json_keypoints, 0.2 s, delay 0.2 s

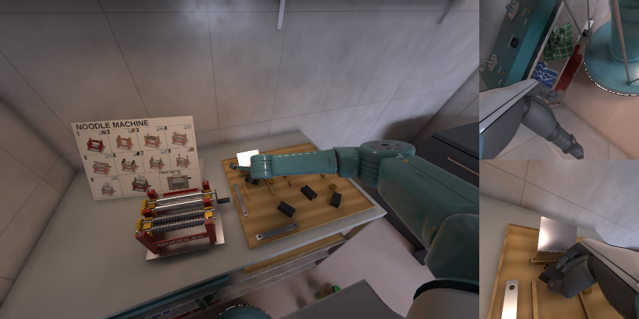R 556 -207 835, 13 16 -98, 77 -63 0, 22, tips 15 29 124, 20 65 125, 4 66 124. L 25 337 610, -38 27 -89, -88 21 43, 96, tips 15 12 123, 21 -106 124, 4 -106 125. Base. Head -17 43. Camera 150 -25 1359, 69 -22 -69, -30 -95 0
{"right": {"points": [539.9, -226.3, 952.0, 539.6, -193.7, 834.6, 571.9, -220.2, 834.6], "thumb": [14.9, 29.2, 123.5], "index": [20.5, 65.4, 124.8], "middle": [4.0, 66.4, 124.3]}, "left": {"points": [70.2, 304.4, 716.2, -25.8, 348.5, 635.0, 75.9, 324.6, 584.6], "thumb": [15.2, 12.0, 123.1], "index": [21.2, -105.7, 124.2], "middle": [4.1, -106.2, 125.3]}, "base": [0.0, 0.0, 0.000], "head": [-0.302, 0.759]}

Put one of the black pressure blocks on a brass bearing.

{"right": {"points": [539.9, -226.4, 956.0, 545.5, -198.5, 838.6, 566.1, -215.4, 838.6], "thumb": [16.9, 49.2, 117.3], "index": [20.0, 51.0, 120.1], "middle": [4.2, 60.1, 122.4]}, "left": {"points": [70.4, 304.2, 716.3, -25.6, 348.3, 635.1, 76.0, 324.4, 584.6], "thumb": [15.1, 12.0, 123.1]}}
